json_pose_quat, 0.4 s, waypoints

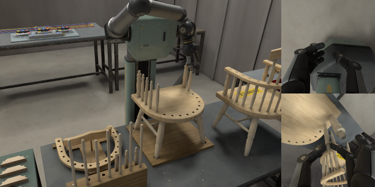R 316 172 1014, 10 24 -97, -76 64 9, 11, tips 0 -15 145, 23 78 145, 0 14 147, -23 87 141. L -140 296 322, 0 -2 -100, 100 1 0, 20, tips 0 20 145, 23 -18 146, 0 -18 146, -23 -18 146. Base. Camera 1491 -552 1566, -83 29 -48, 32 95 3
{"right": {"position": [0.316, 0.172, 1.014], "rotation": [0.095, -0.413, 0.901, 0.091], "gripper": 0.011, "thumb": [0.000, -0.015, 0.145], "index": [0.023, 0.078, 0.145], "middle": [0.000, 0.014, 0.147], "ring": [-0.023, 0.087, 0.141]}, "left": {"position": [-0.140, 0.296, 0.322], "rotation": [0.009, 0.702, 0.712, -0.007], "gripper": 0.020, "thumb": [0.000, 0.020, 0.145], "index": [0.023, -0.018, 0.146], "middle": [0.000, -0.018, 0.146], "ring": [-0.023, -0.018, 0.146]}, "base": [0.000, 0.000, 0.000]}

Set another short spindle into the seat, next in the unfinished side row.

{"right": {"position": [0.316, 0.172, 1.034], "gripper": 0.022, "thumb": [0.000, -0.021, 0.145], "index": [0.023, 0.098, 0.132], "middle": [0.000, 0.019, 0.147], "ring": [-0.023, 0.097, 0.134]}, "left": {"position": [-0.141, 0.296, 0.322], "index": [0.023, -0.019, 0.147], "middle": [0.000, -0.019, 0.147], "ring": [-0.023, -0.019, 0.147]}}
